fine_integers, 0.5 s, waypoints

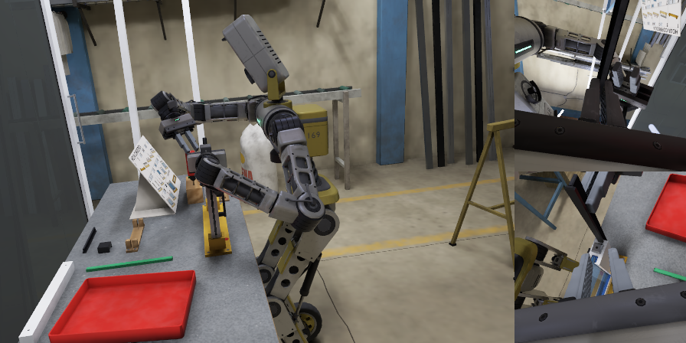R 359 131 1092, -41 59 -70, 85 52 -7, 23. L 310 208 1094, 2 -100 0, 100 2 0, 4. Base. Camera 282 1525 1436, -9 -95 -31, -99 12 -8
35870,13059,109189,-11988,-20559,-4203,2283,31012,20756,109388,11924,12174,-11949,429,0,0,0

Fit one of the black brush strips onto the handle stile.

35867,13063,109200,-11989,-20559,-4202,2282,31010,20736,100453,11957,12204,-11939,0,-1,-1,-1
